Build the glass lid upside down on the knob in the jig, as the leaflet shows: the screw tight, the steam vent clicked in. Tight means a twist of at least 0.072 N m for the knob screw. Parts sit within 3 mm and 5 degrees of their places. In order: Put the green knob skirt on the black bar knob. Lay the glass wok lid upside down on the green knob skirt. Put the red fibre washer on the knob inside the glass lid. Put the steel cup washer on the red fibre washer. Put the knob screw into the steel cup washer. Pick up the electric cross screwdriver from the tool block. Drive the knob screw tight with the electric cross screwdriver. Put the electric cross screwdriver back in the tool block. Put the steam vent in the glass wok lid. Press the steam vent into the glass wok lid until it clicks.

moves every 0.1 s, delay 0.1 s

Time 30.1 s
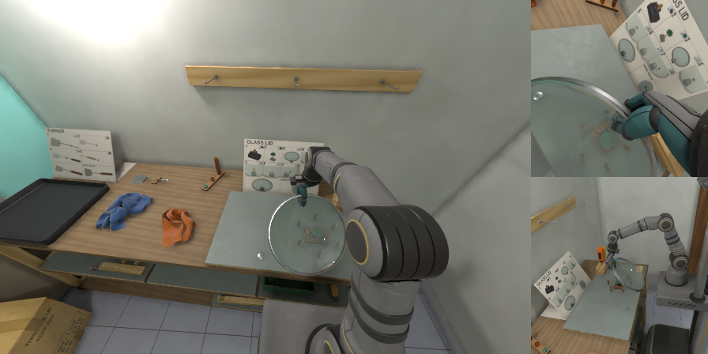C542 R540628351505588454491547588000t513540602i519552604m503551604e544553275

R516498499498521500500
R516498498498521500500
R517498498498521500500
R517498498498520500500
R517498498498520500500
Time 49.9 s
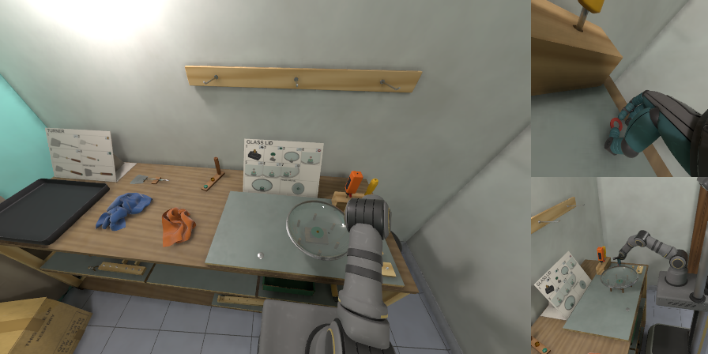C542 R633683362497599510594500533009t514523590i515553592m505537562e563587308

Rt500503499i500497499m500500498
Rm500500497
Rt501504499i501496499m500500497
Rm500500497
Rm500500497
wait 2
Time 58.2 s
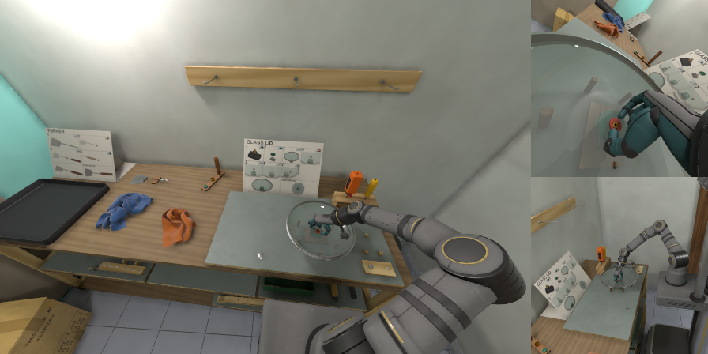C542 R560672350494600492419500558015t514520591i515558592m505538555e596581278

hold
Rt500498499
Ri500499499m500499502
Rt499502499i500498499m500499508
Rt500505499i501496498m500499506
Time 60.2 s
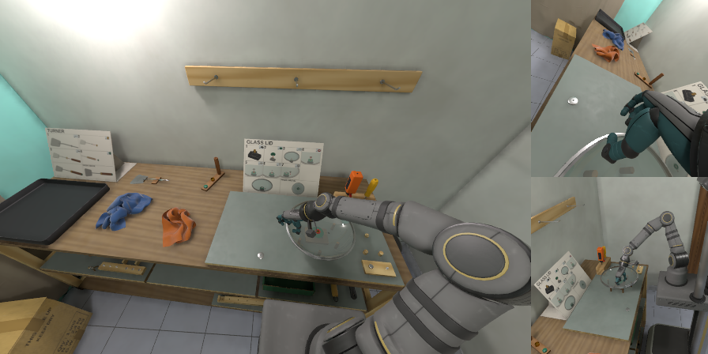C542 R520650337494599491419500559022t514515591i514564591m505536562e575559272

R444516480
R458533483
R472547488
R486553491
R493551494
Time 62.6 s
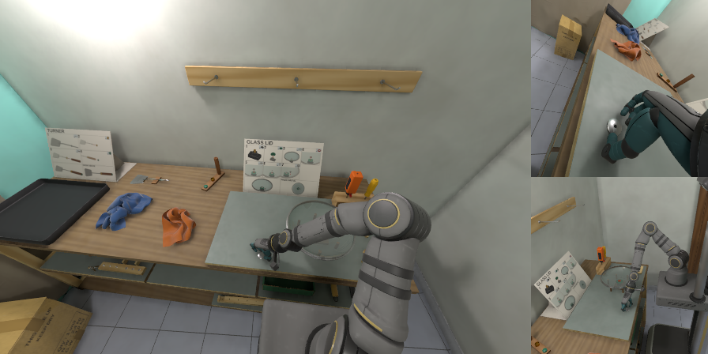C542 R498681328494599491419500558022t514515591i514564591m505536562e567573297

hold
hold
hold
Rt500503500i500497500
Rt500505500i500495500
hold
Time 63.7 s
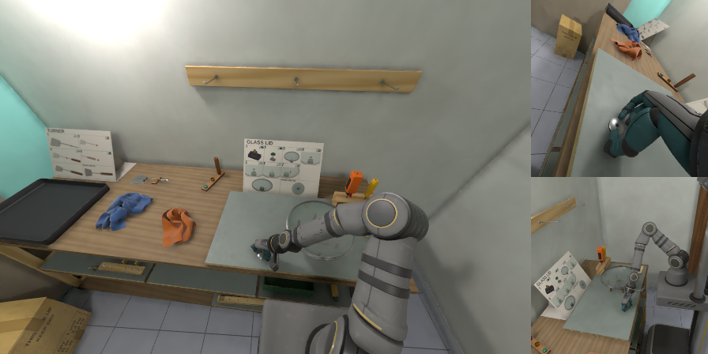C542 R498682328494599491419500558012t514520591i515555592m505536562e567573298

Rt500501499i500499499
Rt500504498i500497498m500500498
Rt500505498i500496498m500500497
Rt501507498i501493498
Ri501492497m500500497
Rt501507497m500500497
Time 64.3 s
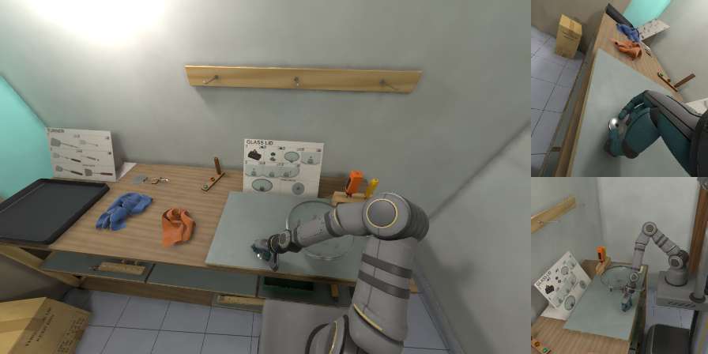C542 R498682328494599491419500558012t514521591i514555592m505536560e567573298

Rt501508496i502491496
Rm500500497
hold
R500499500
R501496500m500500498
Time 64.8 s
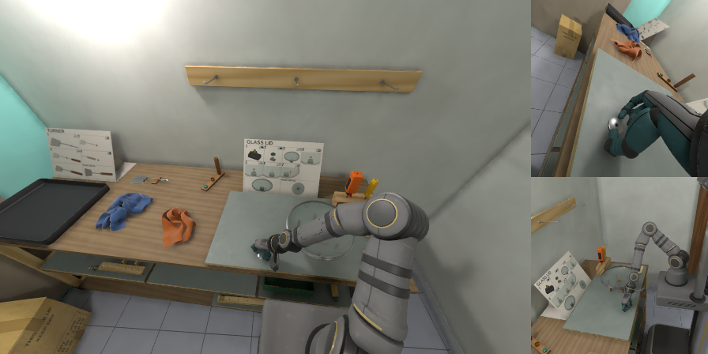C542 R498682328494599491419500559012t514521591i515555592m505536555e567573297

R501491501
R501487501
R502480502m500501499
R502471502
R504458504
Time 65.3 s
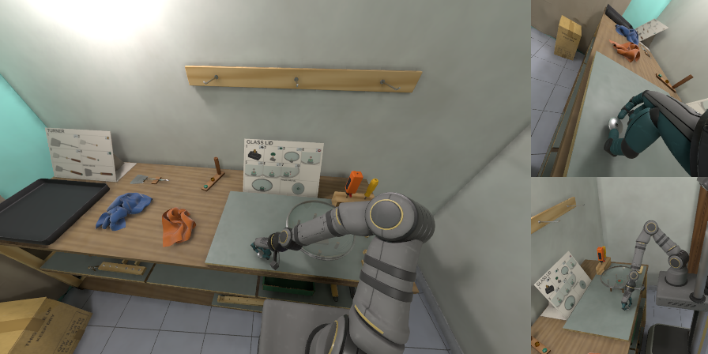C542 R499677328494599491419500559012t514521591i515555592m505537553e567569293

R504446505
R511441507
R521443510
R536455514
R550472519
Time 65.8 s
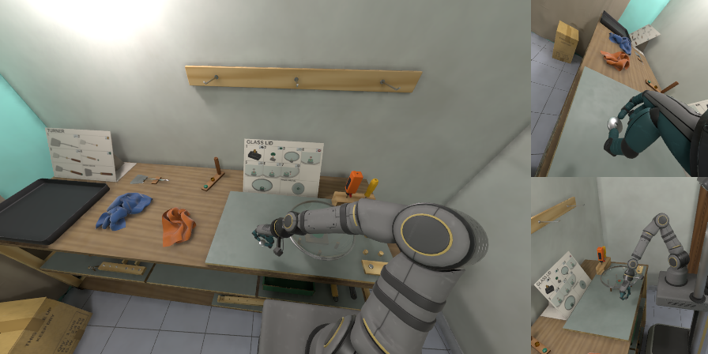C542 R503655331494599492419500559012t515522591i515555592m505537553e570558276

R560487522
R565496523e529511490
R567499523e527513493
R567500523e524514495
R566501523
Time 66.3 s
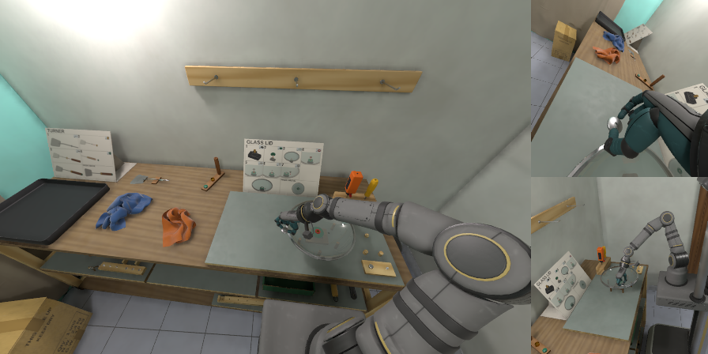C542 R528650340493599491419500558012t515522591i515555592m505537553e581563271

R566503522
R561512520
R555527517
R542538512
R529541508
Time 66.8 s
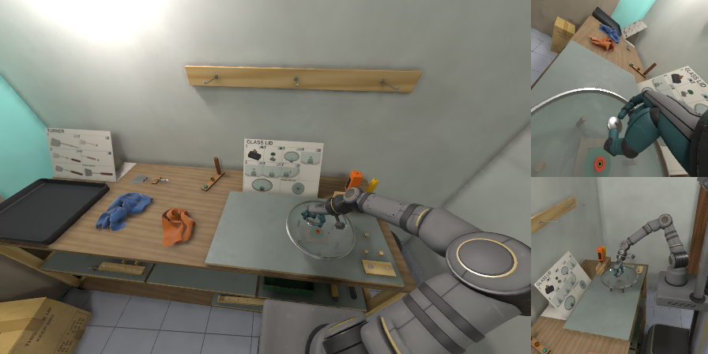C542 R553655349493599491419500558012t515522591i515555592m505537553e591572273

R517535504
R510527502
R506517501
R503509500
hold
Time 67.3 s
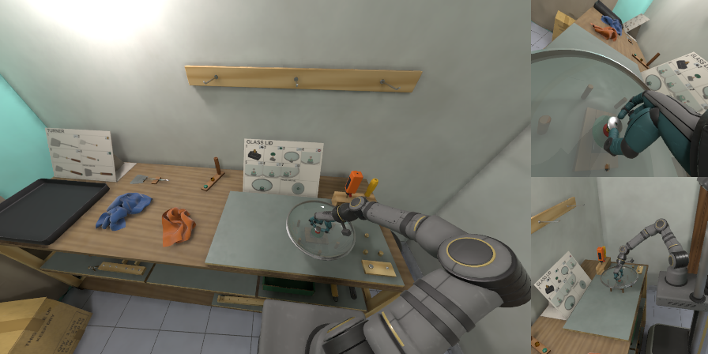C542 R560668350494599491419500558012t515522591i515555592m505537553e595579277

hold
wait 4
R500500500
R500502501501500500500
R501503501
R501504500
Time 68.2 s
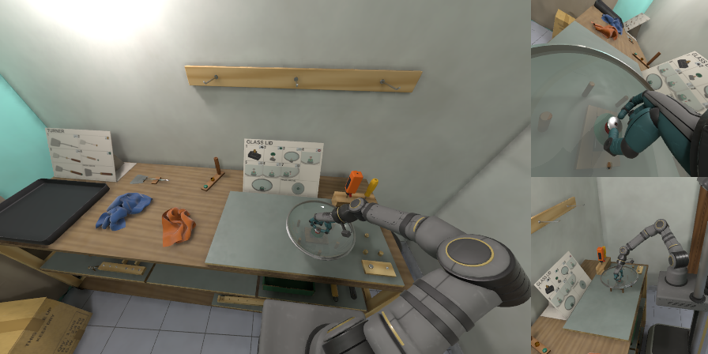C542 R560669350494599492419500558012t515522591i515555592m505537553e595579277

R501504500
R500504500
R500505500
R500505500
R500505500
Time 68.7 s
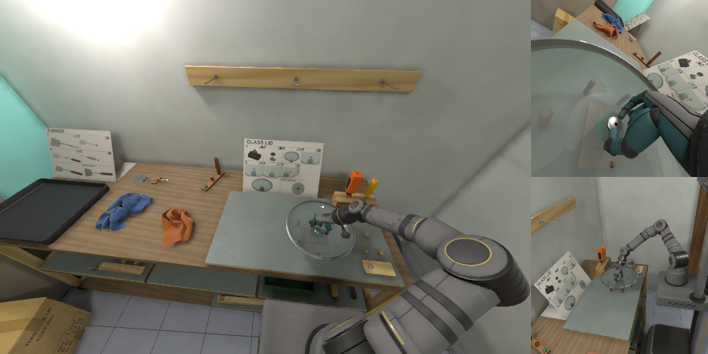C542 R560671350494599492419500559012t515522591i515555592m505537553e596581277

hold
R500500500
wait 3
Rt499507497
hold
hold
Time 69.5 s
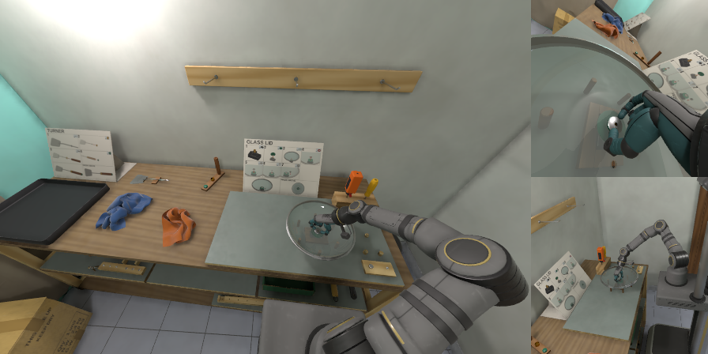C542 R560671350494599492419500558012t515522591i515555592m505537553e596581277

Rt500503499i500496499
Rt501500500i500501500
Rt500499500
Rt500498500i500502500
Rt500497500i500503500
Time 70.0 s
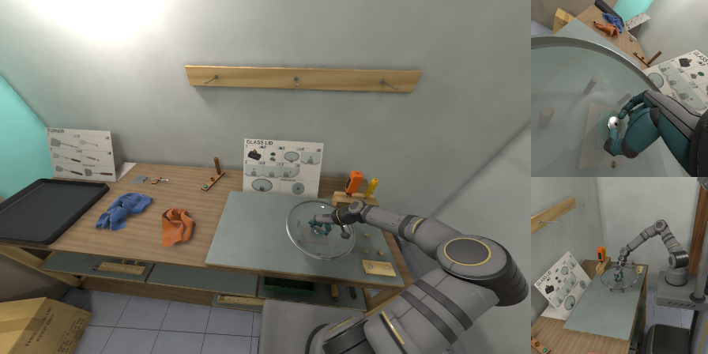C542 R560671350494599492419500558012t515521591i515556592m505537553e596581277

Rt499496500i499505500m500500502
Rt499498500m500500505
hold
Rt500500499m500500505
Rm500500504
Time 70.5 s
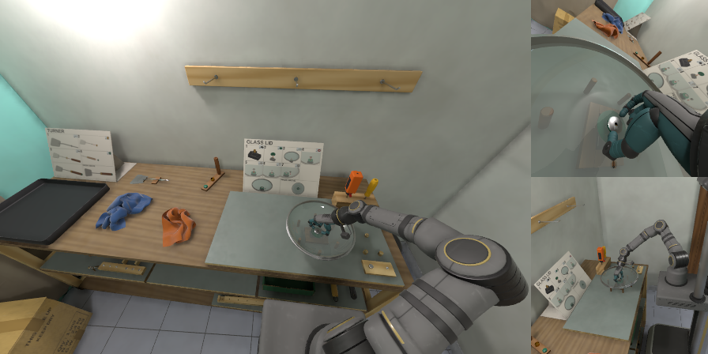C542 R560671350494599492419500558018t514518591i514561592m505537558e596581277

Rm500499504
hold
hold
R505487499t500504500i500496499
R511474497t500505500i500495499
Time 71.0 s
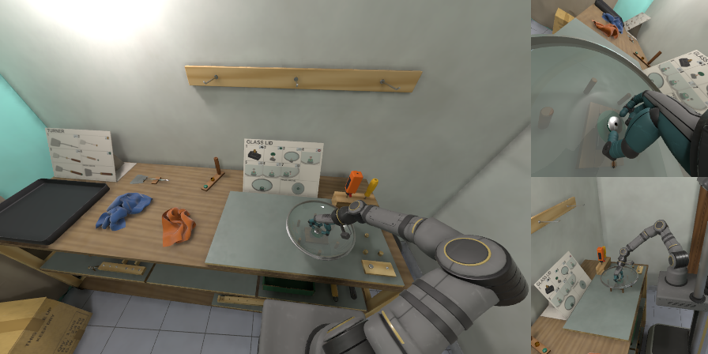C542 R560671350494599492419500558017t514518590i514560592m505536562e596580277

R519458493501500500500i500495500
R526450489501500499500i500496500
R536453483502500499500t500502500
R545463476502500499500i500498500
R553478470502500499500t501503500
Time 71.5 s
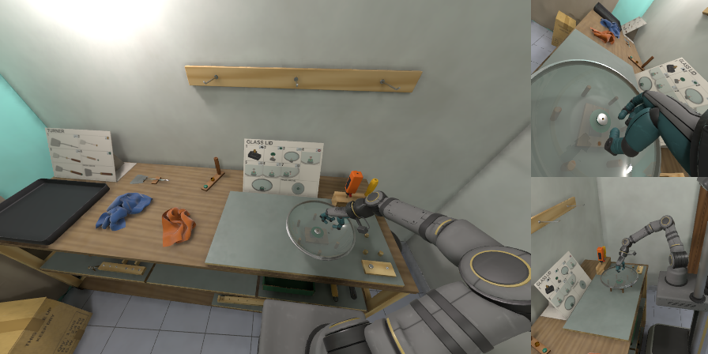C542 R572653345495600495419499559009t514524590i515554591m505536562e594572265

R557490466502499499500t500500499i500497499
R558497464502499499500t501500500i500499500
R558500464503500499500t500501500i500498500
R558500463503500499500t501504499i501496499m500500498
R558500464503500499500t499500500i500499500m500501500
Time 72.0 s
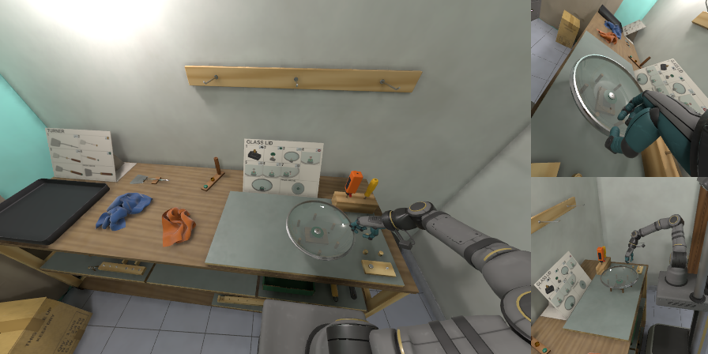C542 R596650331496600499419498558005t515526590i515551591m505536562e597572251

R558501463502500499500t500500501i500502500m500500501
R556506465502500499500t500499501
R547521470
R536538478
R521550487
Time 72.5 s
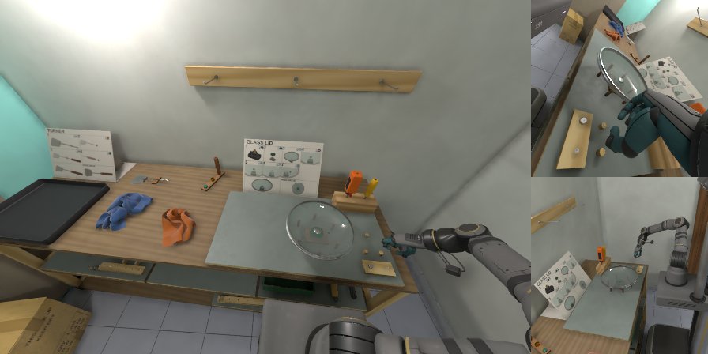C542 R618656317497600502419496558006t515526591i515553591m505536563e602579244

R510552495
R502543499
R500532501
R499519501
hold
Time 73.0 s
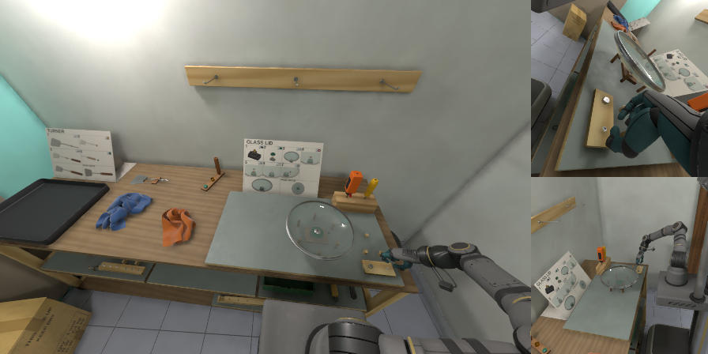C542 R620673316497600502419497558006t515526591i515553591m505536563e606588246

R500503500
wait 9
R499500501
hold
hold
R500499501
hold
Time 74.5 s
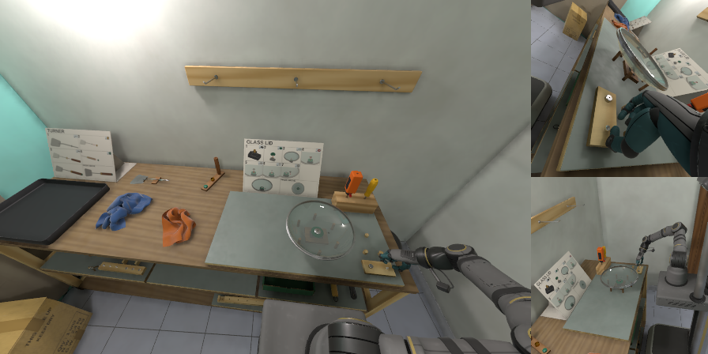C542 R620673316497600502419497558006t515526591i515553591m505536563e607589246

hold
R500506500
R500511499
R500514499
R500512500
R499510500
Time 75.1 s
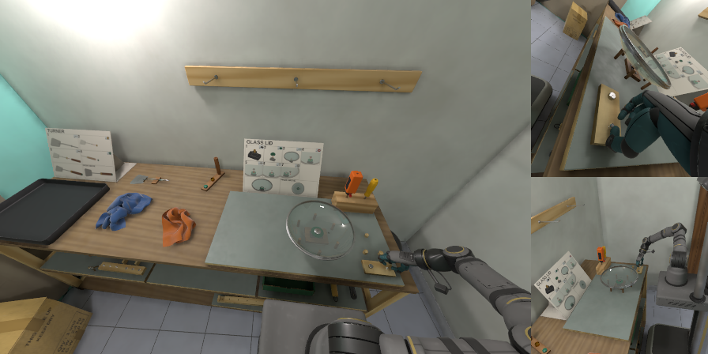C542 R620677315497600502419497558006t515526591i515553591m505536563e607591246

R499508501
R500505501
R500503501
R500502500
hold
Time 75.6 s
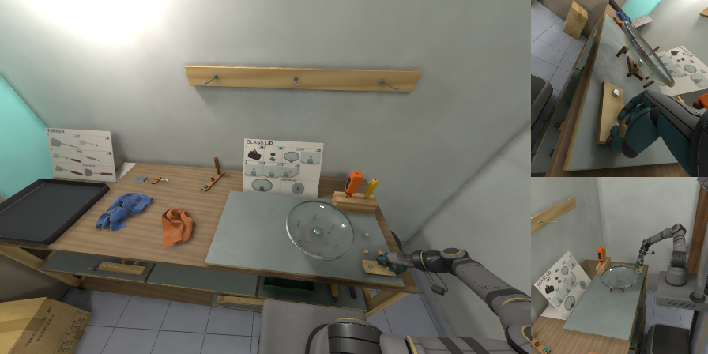C542 R620680315497600502419497558006t515526590i515553591m505536563e608592247

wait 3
Rt500503500i500498500
Rt500505500i500496500
Ri500496500
Rt501500500i500499500m500500499
Rt500499500
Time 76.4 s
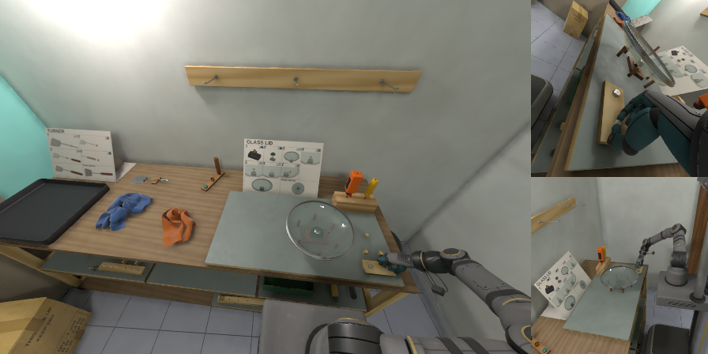C542 R620680315497600502419497558001t514530590i515550591m505536562e608592247

Rm500500498
hold
hold
hold
hold
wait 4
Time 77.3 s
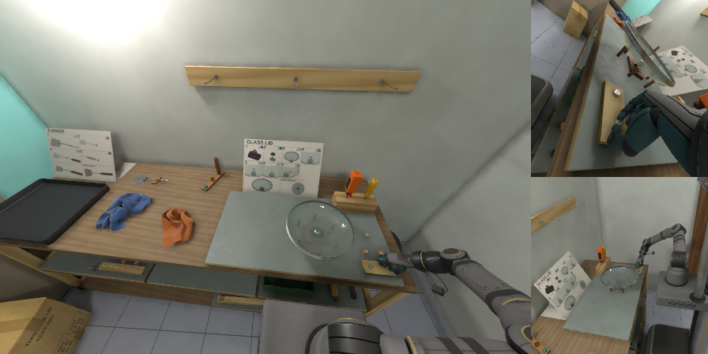C542 R620680315497600502419497558002t515529590i515550591m505536561e608592247

R500500500
R500499500
hold
R500498500i500499500
R500497501t500501500
R500497501t500502500i500498500m500500502
